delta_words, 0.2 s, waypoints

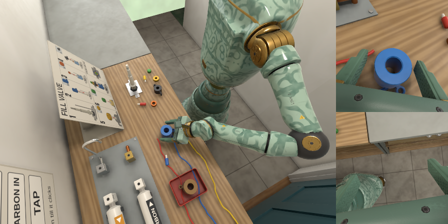R -29 431 981, -39 90 -19, -50 -4 86, 110. L -7 680 261, -76 62 19, 25 0 97, 76. Base. Camera 725, 0 88 47, 100 -1 0

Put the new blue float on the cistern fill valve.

R right 0 L right 0 close 40 B500500500
